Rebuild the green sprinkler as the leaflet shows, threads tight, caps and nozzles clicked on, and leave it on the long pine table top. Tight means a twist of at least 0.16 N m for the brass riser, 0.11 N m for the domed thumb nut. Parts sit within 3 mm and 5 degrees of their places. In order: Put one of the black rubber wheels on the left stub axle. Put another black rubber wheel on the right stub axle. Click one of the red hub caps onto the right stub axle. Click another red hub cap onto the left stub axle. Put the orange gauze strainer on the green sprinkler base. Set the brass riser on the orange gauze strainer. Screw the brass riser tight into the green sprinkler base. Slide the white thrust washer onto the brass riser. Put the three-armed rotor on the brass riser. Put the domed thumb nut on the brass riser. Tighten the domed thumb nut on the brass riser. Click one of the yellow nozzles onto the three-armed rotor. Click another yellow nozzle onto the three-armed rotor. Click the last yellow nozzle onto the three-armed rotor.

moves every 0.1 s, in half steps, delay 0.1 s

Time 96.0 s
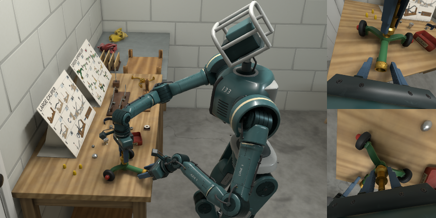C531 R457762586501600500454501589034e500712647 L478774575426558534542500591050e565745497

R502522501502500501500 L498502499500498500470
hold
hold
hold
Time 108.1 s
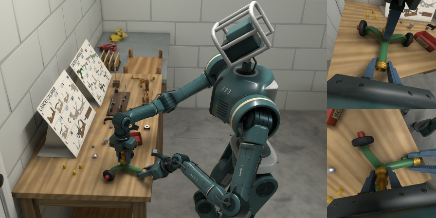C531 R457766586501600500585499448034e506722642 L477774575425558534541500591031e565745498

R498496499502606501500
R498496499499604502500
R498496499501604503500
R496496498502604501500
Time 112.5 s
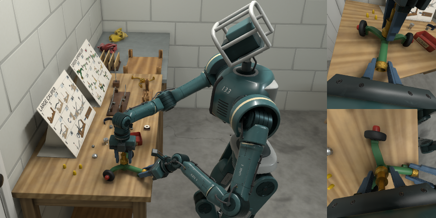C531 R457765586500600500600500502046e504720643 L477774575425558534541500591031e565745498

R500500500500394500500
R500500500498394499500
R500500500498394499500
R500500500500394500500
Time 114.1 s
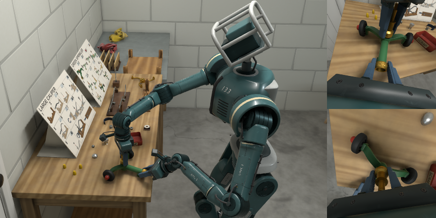C531 R457765585500600500464500593034e501712646 L477774575425558534541500591031e565745498

hold
R499500502500526500500
R500500500500568500500
R500498500500598500500
R498498499500606500500
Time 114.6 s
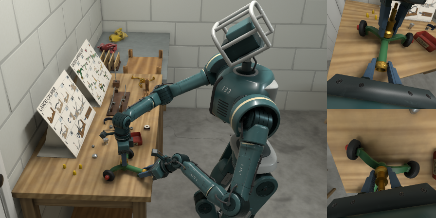C531 R457766585500600500498500600034e501713646 L477774575425558534541500591031e565745498

R498498499500606500500e503508497
R497498501500606500500
R497498501500608500500
R497498501502608501500
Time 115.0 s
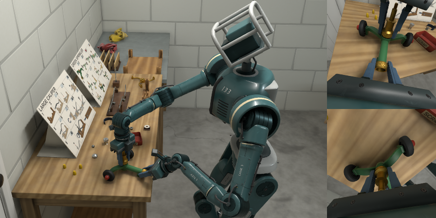C531 R457766585501600500572500570034e502716645 L477774575425558534541500591031e565745498

R499498502502606501500
R499498502502606501500
R497496501502608501500
R498496499502608501500
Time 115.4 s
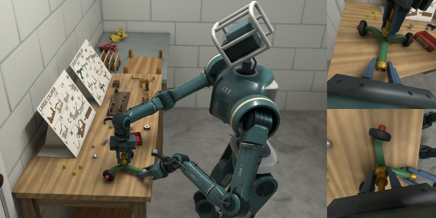C531 R457766585501600500600499495034e504719643 L477774575425558534541500591031e565745498

R500496500502606501500
R500496500502606501500e508508492
R500496500502608501500
R498496499502608501500
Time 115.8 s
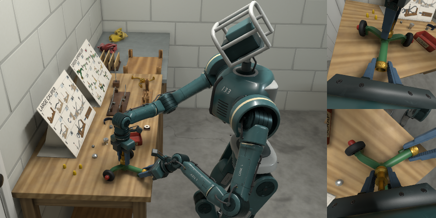C531 R457766586501600500564499423034e506722641 L477774575425558534541500591031e565745498

R498496499501606503500
R498494499501606503500
R498494499501608503500
R498494499499608502500
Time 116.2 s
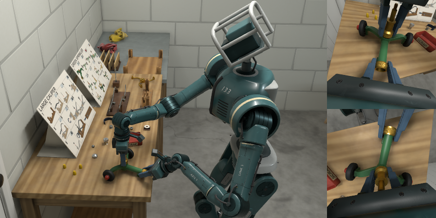C531 R457766586501600500488500401034e509725638 L477774575425558534541500591031e565745498

R498494499500608500500
R498494499502606501500e509504484
R498494499501606503500
R498494499501606503500
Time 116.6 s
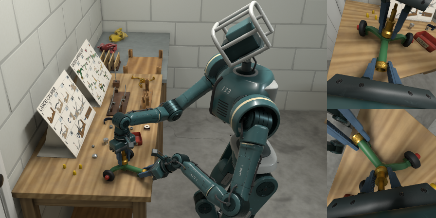C531 R457766586501600500419501442034e512728634 L477774575425558534541500591031e565745498

R498492499500608500500
R498492499500606500500
R498492499502608501500
R498492499502608501500e512500479
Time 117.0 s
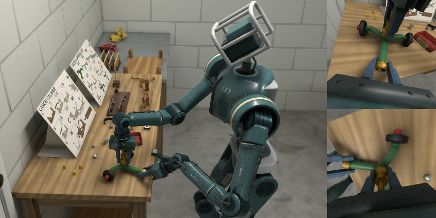C531 R457766586501600500402501520034e515730630 L477774575425558534541500591031e565745498

R498492499499582502500e504500486
R496492498499538502500
hold
hold
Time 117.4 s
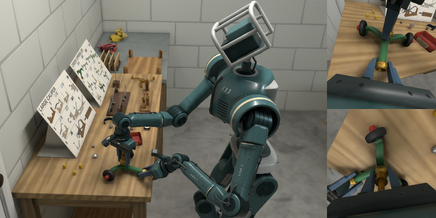C531 R457766586501600500422501563034e517730626 L477774575425557534541500591031e565745498

R498492499499500502514
R498492499499500502512
hold
hold
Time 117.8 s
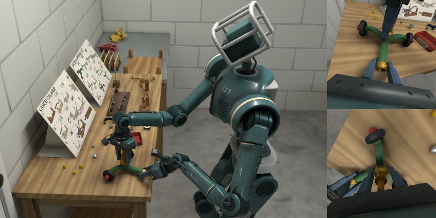C531 R457765586500600500423500564046e517730626 L477774575425558534541500591031e565745498

R500502500500490500500
R500500500500452500500
R500500500500414500500
R501500498500396500500
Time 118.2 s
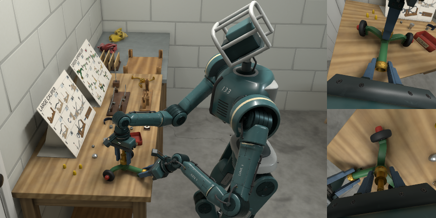C531 R457765586500600500409500542046e516730627 L477774575425558534541500591031e565745498

R500500500500394500500
R500500500500394500500
R502500501500394500500
R503500499500392500500e483488523
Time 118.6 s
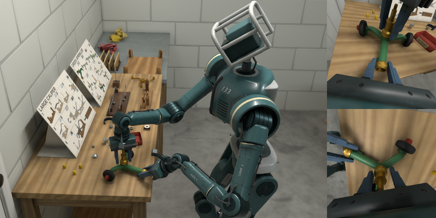C531 R457765586500600500407500463046e513729632 L477774575425558534541500591031e565745498

R500500500500392500500
R500500500500394500500
R500500500499394497500
R500500500501392498500
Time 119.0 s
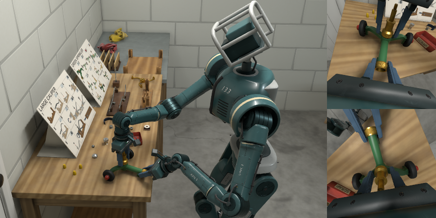C531 R457765585500600500464500407046e510726636 L477774575425558534541500591031e565745498

R502500501500394500500
R502500501498394499500
R500500500498392499500
R500500500500394500500
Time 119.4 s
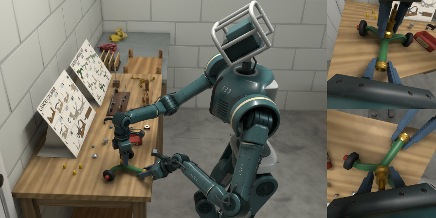C531 R457766586500600500545500411046e507724640 L477774575425558534541500591031e565745498

R500500500500394500500
R500500500500394500500
R500500500500394500500
R502500501500392500500
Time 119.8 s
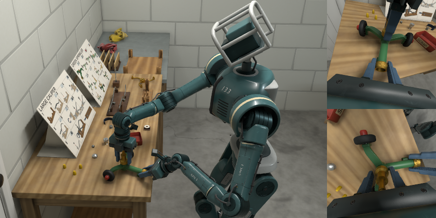C531 R457766586500600500596500472046e505721642 L477774575425558534541500591031e565745498

R500498500500394500500
R500500500501394498500e488480508
R500500500501394498500
R500500500498394499500
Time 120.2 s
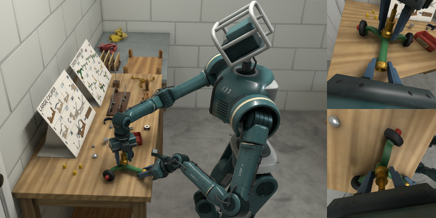C531 R457766586500600501586499551046e503717644 L477774575425558534541500591031e565745498

R502500501498394499500
R502500501498392499500
R500500500500392500500
R500500500500392500500
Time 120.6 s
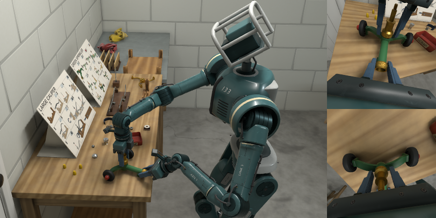C531 R457766586500600500521500598046e501714646 L477774575425558534541500591031e565745498

R500500500498402499500
R500498500498440499500
R500498500
hold
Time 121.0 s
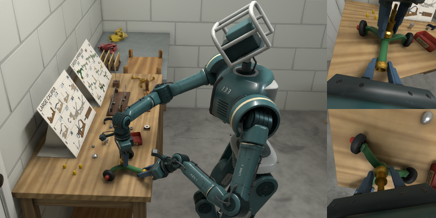C531 R457765586501600500464501593046e500712647 L477774575425558534541500591031e565745498

R500500500500500500479
hold
hold
hold
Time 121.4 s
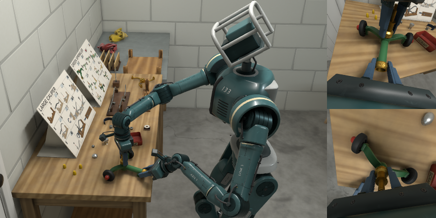C531 R457765585501600500464501593034e500712646 L477774575425558534541500591031e565745498

R499500502502508501500
R499500502502548501500
R500500500502588501500
R500500500502606501500e503506497
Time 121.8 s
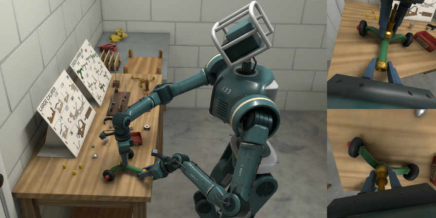C531 R457765585501600500488500599034e501713646 L477774575425558534541500591031e565745498

R500500500502608501500
R500500500502608501500
R500500500502608501500
R500498500502610501500
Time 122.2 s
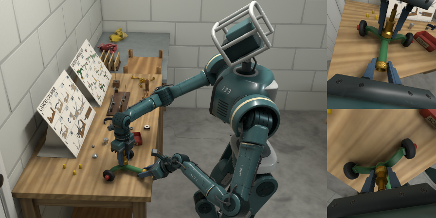C531 R457765585500600499565500576034e502715646 L477774575425558534541500591031e565745498

R500498500502608501500
R500498500502608501500
R500498500500608500500
R498498499500610500500
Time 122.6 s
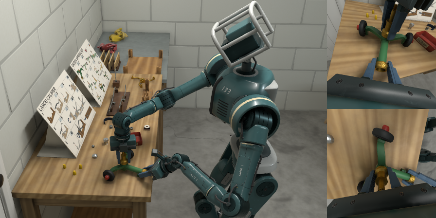C531 R457766586500600500600500504034e504719644 L477774575425558534541500591031e565745498

R498498499500604500500
R499498502500566500500
R499498502500522500500
hold
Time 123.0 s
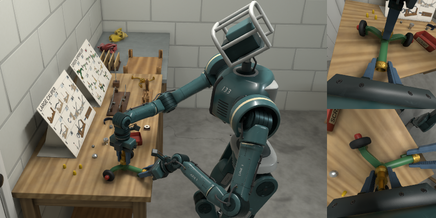C531 R457765586500600500585499447034e505721642 L477774575426558534541500591031e565745498

hold
R498498499500520500500
R498498499500536500500
R498500499500528500500 L502500501500500500500
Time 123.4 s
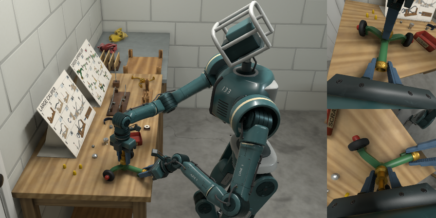C531 R457765585501600500579499439034e506722642 L477774575426558534542500591031e565745498

hold
hold
R499500502500502500515 L502500501500500500525
hold
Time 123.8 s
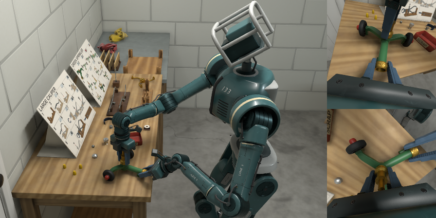C531 R457765585501600500574499433035e506722641 L477774575426558534542500591031e565745497

hold
hold
hold
hold
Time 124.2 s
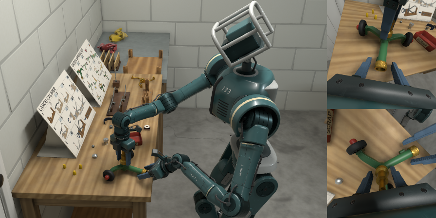C531 R457765586501600500574499433050e506722641 L478774575426558534542500591056e565745497

R501498498500498500500 L500496500
R501488498500488500500 L503486499e504500500
R500476500500472500500 L504472495
R501458503500450500500 L505452493
R501444503500430500500e479466513 L505434489500498500500
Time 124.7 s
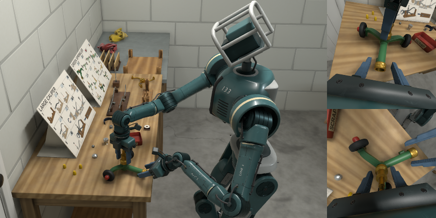C531 R457763585501600500581499441050e505720641 L478771574426558534542500591056e566744497

R500434504502416501500 L506428472501492498500
R502436514503412503500 L504432451500486496500
R507454534507420505500e483470547 L501442428499478493500
R512478558509430509503e482470575 L500454410499472493500
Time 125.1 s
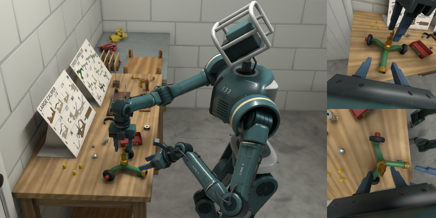C531 R457749587499600501600501498050e501713645 L479756568425559530536499593056e563739492

R515500579512444512500e489472600 L502460402499470493500
R522518593513454515500e503488608 L503460399500468491500
R524526600515458515500 L504460397498468490500
R523526602517458516503 L504462397498468490500e517460466
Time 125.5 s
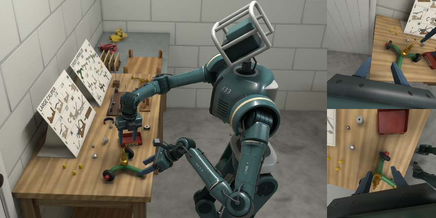C531 R461747603487599507590509543053e499708666 L480746547424563512514498599056e566731483

R521526601516458518500 L502462396500468491500e518460469
R521524601514458517500 L504464401500470491500e516458470
R521524601515458515500 L503468414497474492500e511462474
R522524599516458518503 L503474434498480495500e509472484
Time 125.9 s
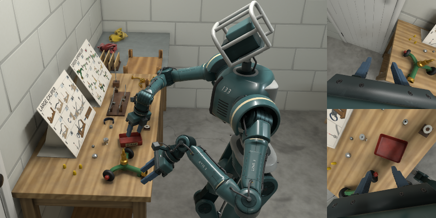C531 R466753626470595512569513571056e507709690 L481737524428569494490499600056e570721475

R523524597516458518500 L501484459499486497500
R522524599516458518500 L501494478
R522524599514458517500
R522524595514460517503 L501500498
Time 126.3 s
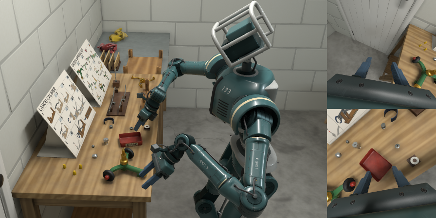C531 R471758648453588511541510591059e523705712 L481733514430570486480500598056e572717473

R521524586514462517500
R519526576513466515500
R514530557509476510500
R509532534504484506500
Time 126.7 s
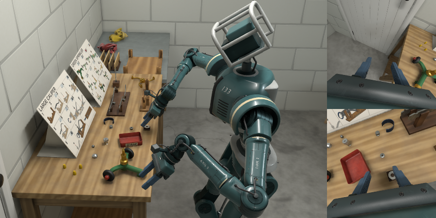C531 R475764668440580505511502599062e544697727 L481733513430570486480500598056e572716472

R503526517
R502520505502500501500
R500510500 L500500500500498500500
R500502500500500500500
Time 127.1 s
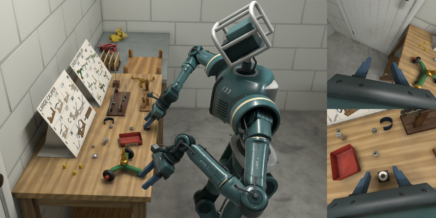C531 R477770673437578503504500600062e548696728 L481733513430570486480500598056e572717473

hold
hold
R501508498500500500492
R501516498500500500484
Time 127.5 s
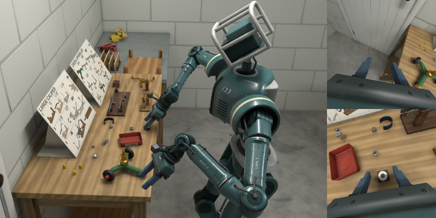C531 R477770673437578503504500600062e548696728 L481733513431570485479500598056e572717473

R502518501
R502516501
hold
hold
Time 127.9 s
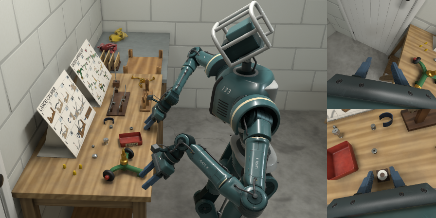C531 R477774672437578503504500600046e547698728 L481733513431570485479500598056e572717473

R500500500
R500500500500500500472
hold
hold
